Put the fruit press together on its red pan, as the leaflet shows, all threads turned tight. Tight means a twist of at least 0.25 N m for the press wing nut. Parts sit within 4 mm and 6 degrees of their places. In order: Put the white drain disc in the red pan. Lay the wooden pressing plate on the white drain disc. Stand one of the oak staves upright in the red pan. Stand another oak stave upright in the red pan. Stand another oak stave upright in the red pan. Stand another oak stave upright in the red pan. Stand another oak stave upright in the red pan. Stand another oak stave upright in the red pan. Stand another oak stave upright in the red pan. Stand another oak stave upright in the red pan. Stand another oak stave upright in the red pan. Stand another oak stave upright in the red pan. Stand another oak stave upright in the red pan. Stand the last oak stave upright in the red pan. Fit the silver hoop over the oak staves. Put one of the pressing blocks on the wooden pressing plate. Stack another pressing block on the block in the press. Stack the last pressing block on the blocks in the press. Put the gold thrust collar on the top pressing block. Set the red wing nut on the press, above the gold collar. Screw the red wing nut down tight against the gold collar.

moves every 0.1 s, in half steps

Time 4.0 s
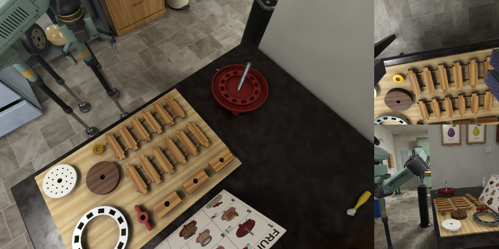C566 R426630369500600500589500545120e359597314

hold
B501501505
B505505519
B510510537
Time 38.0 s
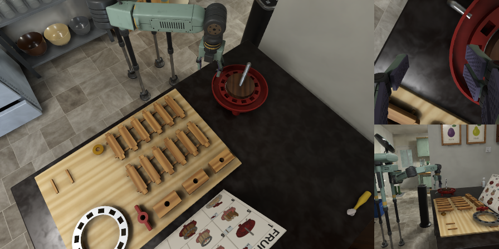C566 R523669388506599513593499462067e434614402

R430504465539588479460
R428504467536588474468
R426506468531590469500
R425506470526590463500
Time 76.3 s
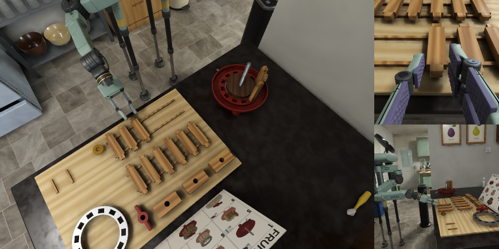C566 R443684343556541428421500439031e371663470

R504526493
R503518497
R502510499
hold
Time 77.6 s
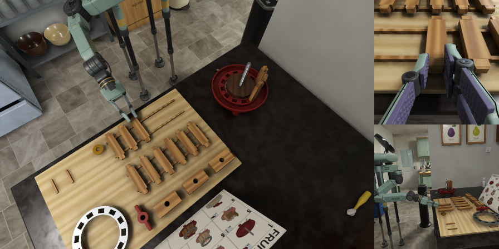C566 R443688342556541428421500439019e372666470

hold
R500474500502500501500
R504448499503494503500
R528428495513474514500
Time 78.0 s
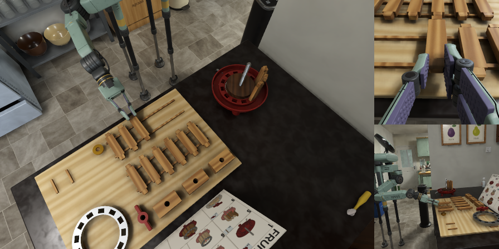C566 R444682342557543430423500437019e371662468

R554422491521450522500
R577424489525432531500
R592426489524424535500
R601432487519424540500
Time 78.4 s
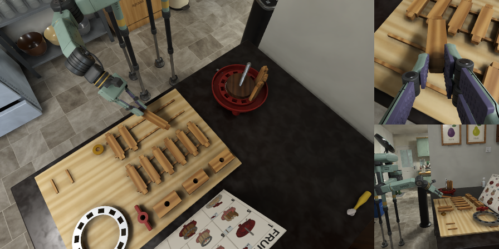C566 R460667340569566470460500408019e377645443

R609432487514424543500
R612438490507426545500
R614446492501430544500
R618452498495432542500
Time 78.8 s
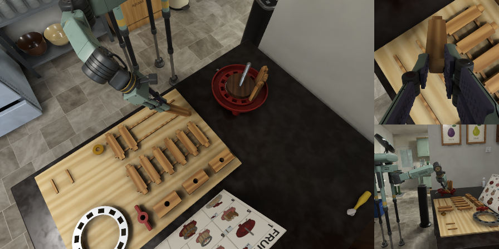C566 R482654338551586506512500401019e404625414

R621458503491432541500
R620466508486432540500
R623470513480432538500
R623476520474432537500
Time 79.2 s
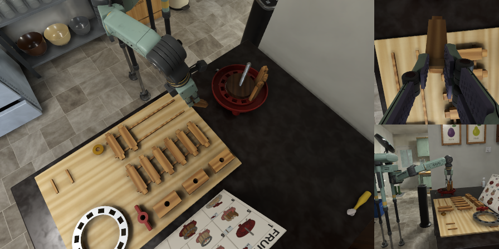C566 R504648340524596515552500415019e439612402

R618482522471432534500
R620486531468430529500
R620490537464430526500
R619492543460428520500
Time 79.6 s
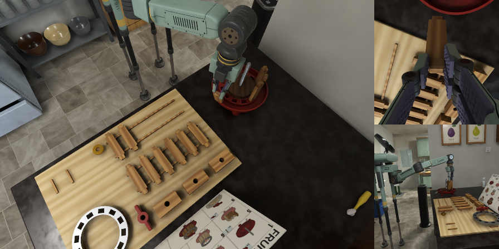C566 R532644347497600495589501455019e462605403

R612494546459428514500
R603498548461430508500
R599502548462432505500
R580506541469448500500e503508497
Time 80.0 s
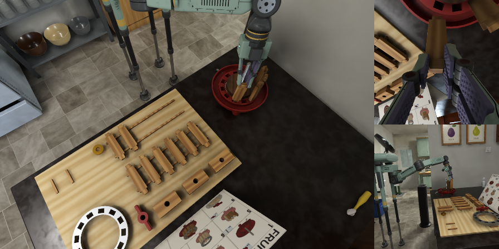C566 R553644357500594466600501502019e468601405

R561510535478464498500e504518493
R532508519490482497500
hold
hold
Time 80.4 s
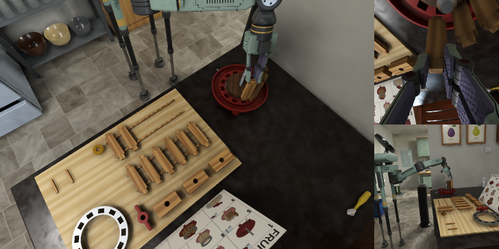C566 R559645360505591460599501514019e469603404

hold
hold
hold
R506508502
R509516504
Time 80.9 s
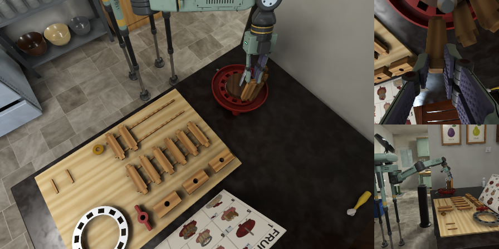C566 R559645360505592460599500513019e469603404

R511522507
R507524506
R503520503
R502518501
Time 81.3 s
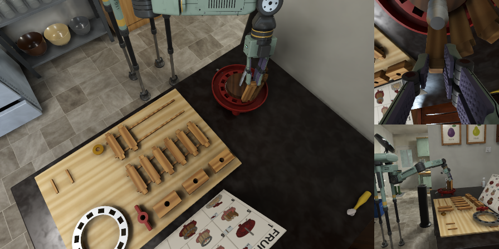C566 R561650361505592460599501513019e470605403

R500518500
R500520500
R500520500
R500516500
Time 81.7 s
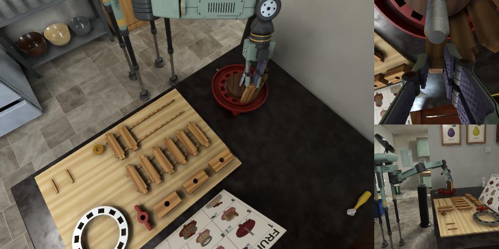C566 R561654361505592460599501513019e469607403

hold
R500502500
hold
hold
R500502500500502500510
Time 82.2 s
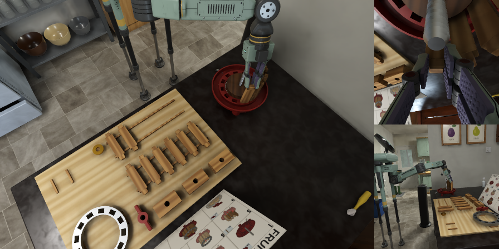C566 R561655361505591460599501513019e469607403

R500502500500502500506
hold
hold
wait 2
R492478500502504501500
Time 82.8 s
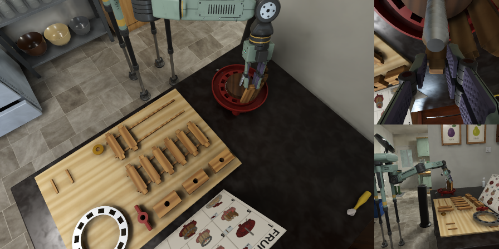C566 R561655361504592460599501512025e469607403

R475460502508512500500
R433466503519532499500
R394494503531550500500
R369508501538562497500
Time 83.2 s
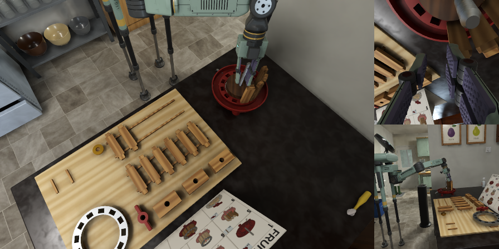C566 R549650362498596471600500493025e463605403

R367512503539564492500
R367516503538568487500
R368522501539570483500
R371528497540574475500
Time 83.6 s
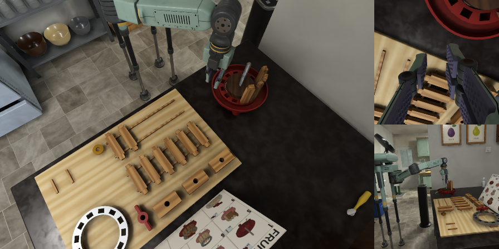C566 R525652362498600495589499454025e442609402

R372534493537578468500
R373538488534582463500
R378536483529582460500
R377536472524584455500
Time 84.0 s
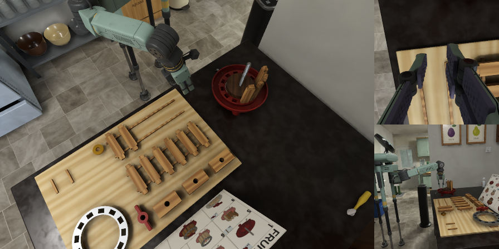C566 R497660360529595513545499411025e412622409

R377532464517582451500
R379530456507580450500
R384526453500578452500
R381524450493576455500
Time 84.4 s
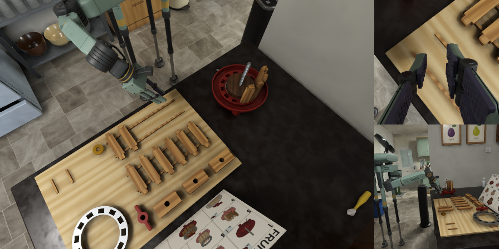C566 R475665353559581497496499400025e386640430

R376522451488572458500
R378520452483568462500
R378520452480566466500
R378524452477564469500
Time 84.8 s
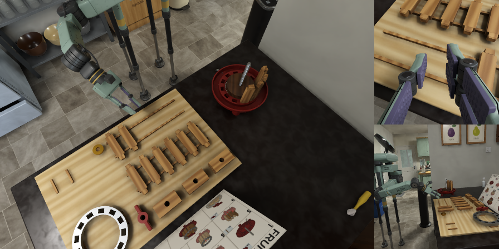C566 R447670342567556452442500418025e375658453

R389528457478558474500
R425542470484540483500
R465550485491520494500
R491540494496506499500
